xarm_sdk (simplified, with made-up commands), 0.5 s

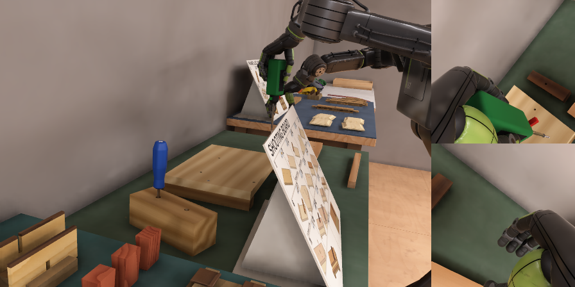R 437 -401 145, 0 -1 -100, 98 -22 1, 47, tips 15 15 124, 21 78 125, 4 78 125, -12 78 122, -28 80 109. L 453 -147 306, -2 0 -100, -86 52 2, 35, tips 14 -21 124, 18 -71 125, 4 -71 125, -13 -70 122, -28 -66 109. Base. Camera 414 1060 408, 17 -95 -26, -98 -19 7
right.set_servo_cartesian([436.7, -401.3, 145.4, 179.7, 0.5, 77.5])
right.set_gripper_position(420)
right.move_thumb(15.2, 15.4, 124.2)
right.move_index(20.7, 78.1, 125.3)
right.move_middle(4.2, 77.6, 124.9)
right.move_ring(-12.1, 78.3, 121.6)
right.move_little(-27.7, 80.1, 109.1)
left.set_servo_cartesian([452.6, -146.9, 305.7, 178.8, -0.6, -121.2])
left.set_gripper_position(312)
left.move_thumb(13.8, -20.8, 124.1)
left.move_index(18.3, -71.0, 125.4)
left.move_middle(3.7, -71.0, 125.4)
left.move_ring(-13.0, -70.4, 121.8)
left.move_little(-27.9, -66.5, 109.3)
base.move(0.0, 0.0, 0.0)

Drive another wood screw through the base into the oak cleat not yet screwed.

right.set_servo_cartesian([436.4, -400.9, 145.1, 179.7, 0.5, 77.5])
right.set_gripper_position(423)
right.move_thumb(15.1, 15.5, 124.2)
right.move_index(20.7, 78.2, 125.3)
right.move_middle(4.2, 77.7, 125.0)
right.move_ring(-12.1, 78.1, 121.6)
right.move_little(-27.6, 80.2, 108.7)
left.set_servo_cartesian([533.2, -186.6, 271.0, 179.6, -0.5, -121.2])
left.set_gripper_position(182)
left.move_thumb(16.1, -69.1, 101.2)
left.move_index(20.4, -41.7, 114.6)
left.move_middle(4.7, -55.4, 119.1)
left.move_ring(-11.9, -61.7, 119.5)
left.move_little(-27.8, -66.4, 109.3)
base.move(0.0, 0.1, 0.0)
